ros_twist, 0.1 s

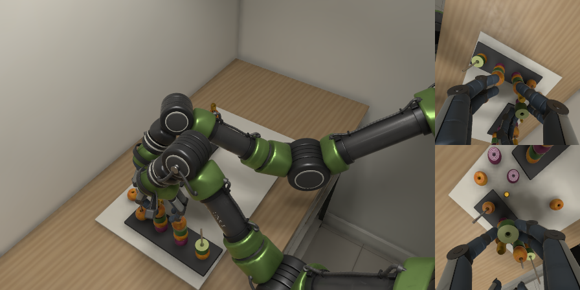R 688 60 159, -1 0 -100, -69 -72 1, 26, tips 0 -22 145, 12 20 146, -12 22 146. L 621 136 188, 3 -5 -100, 97 25 1, 27, tips 0 23 145, 12 -22 146, -12 -21 146. Base. Camera 300 519 900, 30 -63 -71, -90 -43 0

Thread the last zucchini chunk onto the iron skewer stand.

right_twist: {linear: {x: 0.114, y: 0.061, z: 0.047}, angular: {x: 0.00, y: 0.00, z: 0.13}}
right_gripper: {position: 0.011}
right_thumb: {thumb_x: 0.000, thumb_y: 0.000, thumb_z: 0.000}
right_index: {index_x: 0.000, index_y: 0.000, index_z: 0.000}
right_middle: {middle_x: 0.000, middle_y: 0.000, middle_z: 0.000}
left_twist: {linear: {x: 0.007, y: 0.009, z: 0.010}, angular: {x: 0.11, y: 0.07, z: -0.16}}
left_gripper: {position: 0.026}
left_thumb: {thumb_x: 0.000, thumb_y: -0.014, thumb_z: 0.006}
left_index: {index_x: 0.000, index_y: 0.000, index_z: 0.000}
left_middle: {middle_x: 0.000, middle_y: 0.000, middle_z: 0.000}
cmd_vel: {linear: {x: 0.000, y: 0.000}, angular: {z: 0.00}}
